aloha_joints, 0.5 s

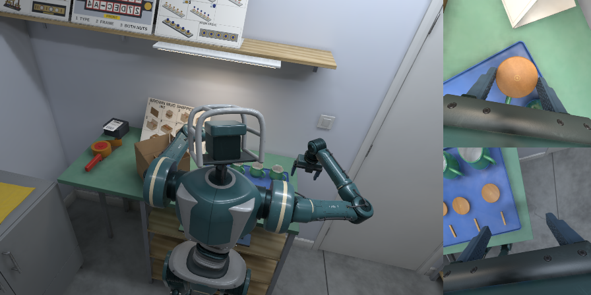R joints 61 71 -46 113 81 -100 36, 434 -358 233, 20 0 -98, 1 -100 0, 98. L joints 93 -1 -122 52 86 -73 108, 623 87 93, 28 35 -89, 78 -63 0, 71. Torso joints 508. Base. Camera -654 -73 1104, 80 9 -59, 19 -98 10
[1.621, -0.017, -2.131, 0.903, 1.498, -1.280, 1.877, 0.65, 1.073, 1.240, -0.803, 1.976, 1.408, -1.739, 0.629, 0.89, 0.508, 0.000, 0.000, 0.000]

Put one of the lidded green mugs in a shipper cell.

[1.590, 0.027, -2.057, 0.845, 1.574, -1.264, 1.755, 0.91, 1.074, 1.238, -0.803, 1.975, 1.408, -1.741, 0.630, 0.89, 0.508, 0.000, 0.000, 0.000]
